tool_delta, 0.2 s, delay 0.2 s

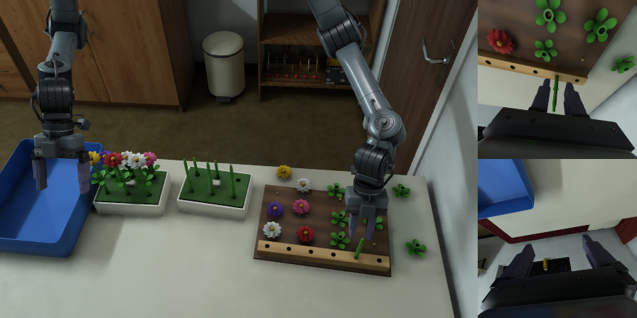R -446 746 574, -7 82 -57, 99 0 -12, 94. L 259 920 533, -4 94 -34, 99 0 -13, 30. Base. Camera 1787, -4 76 65, 100 5 0

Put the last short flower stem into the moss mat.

R500500500 L492500504500500500500
